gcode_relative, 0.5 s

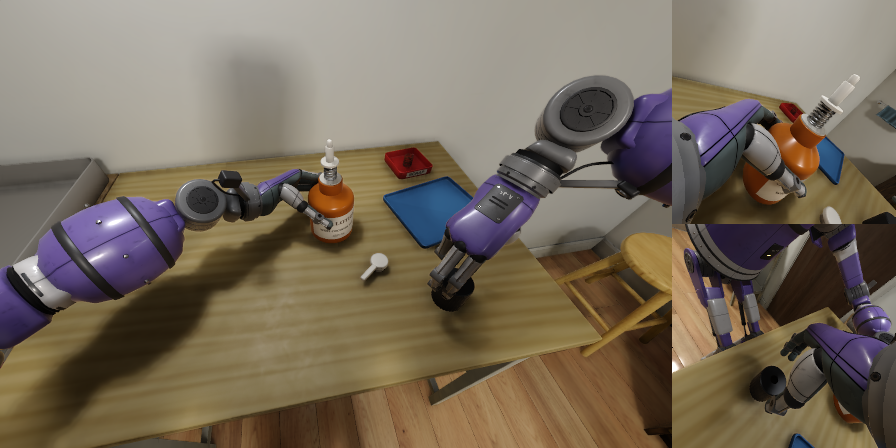R 330 -252 82, 0 0 -100, -35 94 0, 73, tips 15 3 125, 24 90 125, 6 91 125, -10 41 66. L 536 -103 68, -36 -84 -40, -92 40 -1, 79, tips 16 6 125, 22 -87 126, 5 -88 126, -12 -87 122. Base. Head -15 48. Camera 183 -20 411, 64 -17 -74, -26 -97 0

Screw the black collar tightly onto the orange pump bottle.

T1 G91 G1 X-0.9 Y-1.1 Z-24.5 A0.3 B0.2 C0.0 S61.4
T1 M100 (thumb) 0.0 5.6 0.0
T1 M100 (index) 0.1 -7.5 -0.6
T1 M100 (middle) 0.0 -7.7 -0.5
T2 G91 G1 X0.0 Y0.0 Z0.0 A0.0 B0.0 C0.0 S63.8
